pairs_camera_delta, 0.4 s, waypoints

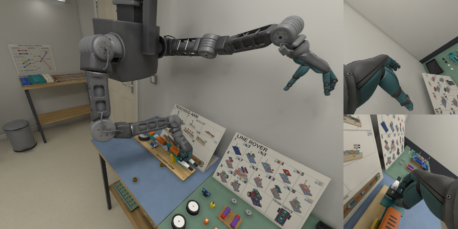R 74 244 901, -7 87 49, 72 39 -58, 18, tips 14 29 125, 24 62 125, 6 61 125, -10 43 56. L 492 -91 568, 16 79 59, -85 -20 49, 96, tips 15 12 123, 21 -106 124, 4 -106 125, -13 -107 122. Base. Camera 1591, 10 -88 -47

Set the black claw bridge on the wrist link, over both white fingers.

R: position x=+0 y=+0 z=+0 grip=+7 thumb thumb_x=+0 thumb_y=-5 thumb_z=+0 index index_x=+0 index_y=+4 index_z=+0 middle middle_x=+0 middle_y=+4 middle_z=+0 ring ring_x=+0 ring_y=+0 ring_z=+0 | L: position x=+0 y=+0 z=+0 thumb thumb_x=+0 thumb_y=+0 thumb_z=+0 index index_x=+0 index_y=+0 index_z=+0 middle middle_x=+0 middle_y=+0 middle_z=+0 | base forward=+0 left=+0 turn_left=+0.0
